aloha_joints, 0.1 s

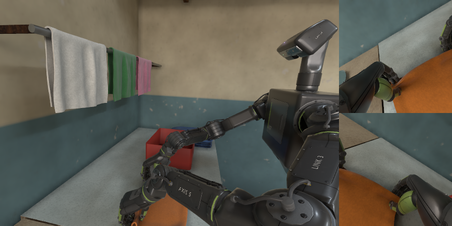R joints 56 6 -68 72 26 -66 63, 578 64 26, -1 17 -99, 100 6 0, 18, tips 15 29 124, 21 65 125, 4 61 125, -13 61 122, -27 63 109. L joints 60 54 -79 94 45 -48 61, 556 258 26, 1 -18 -98, -100 -9 0, 15, tips 15 -31 124, 21 -61 125, 4 -61 125, -12 -61 122, -28 -63 109. Torso joints 464. Base. Camera 347 701 487, 23 -95 -21, -97 -24 4
[1.048, 0.951, -1.378, 1.649, 0.790, -0.829, 1.072, 0.16, 0.015, -0.031, 0.124, 0.021, -0.061, 0.125, 0.004, -0.061, 0.125, -0.012, -0.061, 0.122, -0.028, -0.063, 0.109, 0.975, 0.101, -1.193, 1.258, 0.445, -1.156, 1.096, 0.19, 0.015, 0.029, 0.124, 0.021, 0.065, 0.125, 0.004, 0.061, 0.125, -0.013, 0.061, 0.122, -0.027, 0.063, 0.109, 0.464, 0.000, 0.000, 0.000]

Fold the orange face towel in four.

[1.044, 0.955, -1.377, 1.661, 0.783, -0.833, 1.080, 0.07, 0.015, -0.035, 0.124, 0.021, -0.056, 0.125, 0.004, -0.056, 0.125, -0.012, -0.056, 0.122, -0.028, -0.058, 0.109, 0.969, 0.107, -1.194, 1.275, 0.441, -1.164, 1.101, 0.11, 0.015, 0.033, 0.124, 0.021, 0.061, 0.125, 0.004, 0.056, 0.125, -0.013, 0.055, 0.122, -0.027, 0.058, 0.109, 0.464, 0.000, 0.000, 0.000]
